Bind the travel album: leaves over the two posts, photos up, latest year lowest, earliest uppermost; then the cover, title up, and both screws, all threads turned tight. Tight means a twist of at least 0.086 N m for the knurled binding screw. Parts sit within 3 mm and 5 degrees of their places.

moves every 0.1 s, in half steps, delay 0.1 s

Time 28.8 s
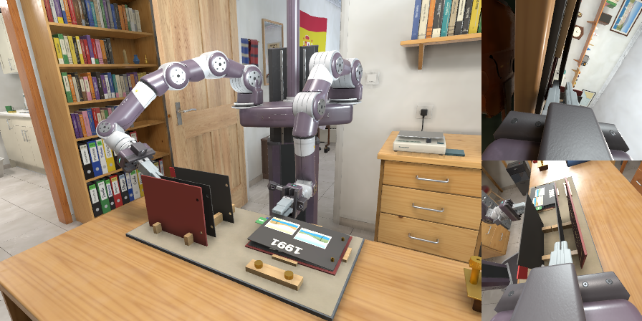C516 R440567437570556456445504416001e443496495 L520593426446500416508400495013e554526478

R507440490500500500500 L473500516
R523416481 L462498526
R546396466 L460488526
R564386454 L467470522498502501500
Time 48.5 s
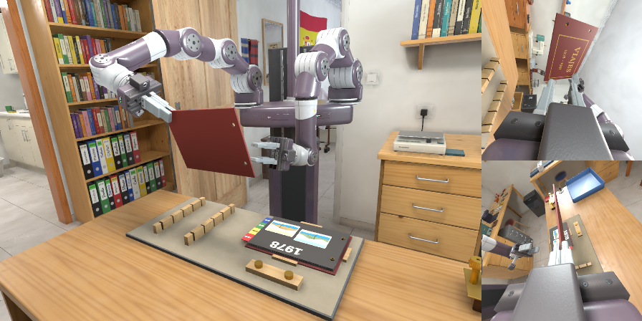C516 R461520414579548461442534425004e457474485 L507545434424472441520404519030e555494475

R522508491540516453500 L496474499
R522508491542516452500 L498494499
R522508491544516452500
R520508490541514455500 L498502499498500501500
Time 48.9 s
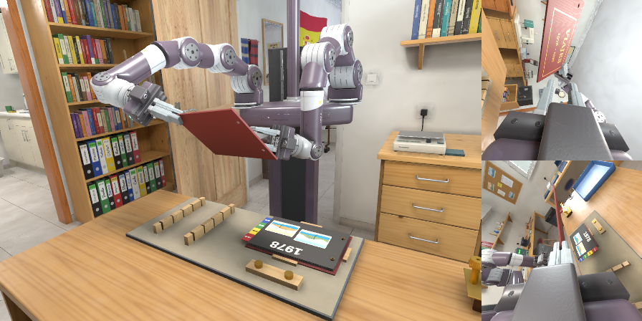C516 R467521413588531463453571448004e456480483 L506537435420466450525406524030e558490473

R518508491536512458500
R512508490526510469500
R505506494515506481500
R499502496506502492500
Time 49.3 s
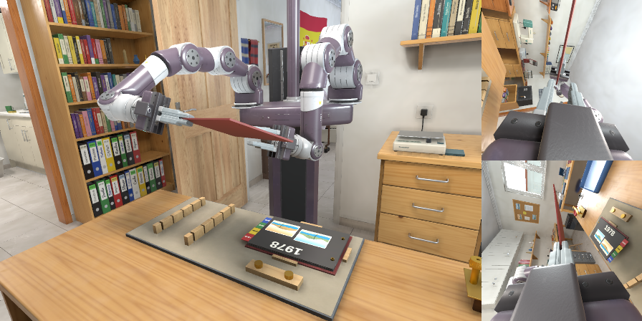C516 R472522412591515460473592473004e456484481 L506537435421465450525407525030e558490473

hold
hold
R497504497499500498500
hold
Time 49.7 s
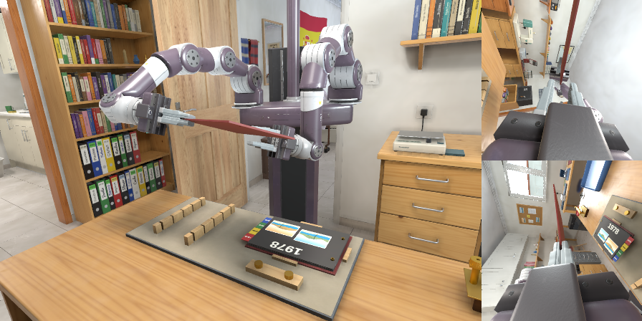C516 R472522412591513460475594476004e456484481 L506537435421465450525407525030e558490473

L492500494
L481496487
R494502495 L467492479
L452486470
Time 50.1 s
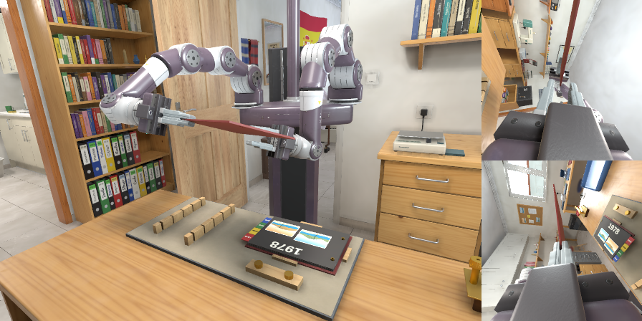C516 R472522412591513460476594476004e456484481 L505536434421465450525407525030e558490473

L451484469
L459488475
L474494483499500498470
hold
